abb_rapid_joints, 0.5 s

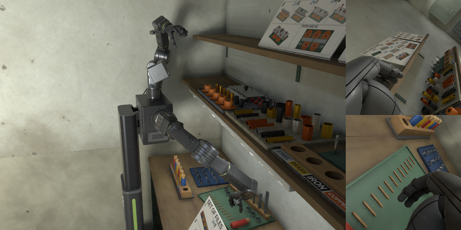R joints 68 73 -111 76 -39 58 45, 383 -418 884, 15 4 -99, -25 97 0, 46, tips 13 10 105, 20 68 105, 5 69 105, -8 33 55, -18 33 50. L joints 157 21 -63 81 124 -65 25, 180 -84 1701, 30 -53 -80, -18 79 -59, 81, tips 13 10 103, 18 -89 104, 3 -90 105, -11 -90 102, -24 -88 86. Torso joints 850. Base. Camera -227 -1563 1816, 23 92 -32, 97 -25 -2
T_ROB_R: MoveAbsJ [68.2,72.8,-111.4,75.8,-38.9,58.0,45.5], vmax, fine, tool0;
T_ROB_R: g_MoveTo 45.8;
T_ROB_R: Set_thumb [13.0,9.9,104.6];
T_ROB_R: Set_index [20.1,68.0,104.9];
T_ROB_R: Set_middle [5.5,68.7,104.9];
T_ROB_R: Set_ring [-8.1,33.4,55.4];
T_ROB_R: Set_little [-18.2,32.7,50.0];
T_ROB_L: MoveAbsJ [156.6,21.3,-62.5,80.8,124.3,-64.7,24.7], vmax, fine, tool0;
T_ROB_L: g_MoveTo 80.6;
T_ROB_L: Set_thumb [12.6,10.3,103.3];
T_ROB_L: Set_index [17.7,-89.0,104.3];
T_ROB_L: Set_middle [3.3,-89.5,105.3];
T_ROB_L: Set_ring [-10.5,-90.1,102.1];
T_ROB_L: Set_little [-23.7,-87.9,85.7];
Set_torso [850.3];
Set_base [0.0,0.0,0.0];

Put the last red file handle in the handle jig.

T_ROB_R: MoveAbsJ [70.9,62.1,-115.9,61.2,-46.4,63.3,62.4], vmax, fine, tool0;
T_ROB_R: g_MoveTo 46.0;
T_ROB_R: Set_index [20.0,68.5,104.9];
T_ROB_R: Set_middle [5.4,68.1,104.9];
T_ROB_R: Set_ring [-8.1,33.5,54.9];
T_ROB_R: Set_little [-18.0,32.7,49.7];
T_ROB_L: MoveAbsJ [156.7,21.3,-62.5,80.8,124.3,-64.8,24.8], vmax, fine, tool0;
Set_base [0.1,0.0,0.0];
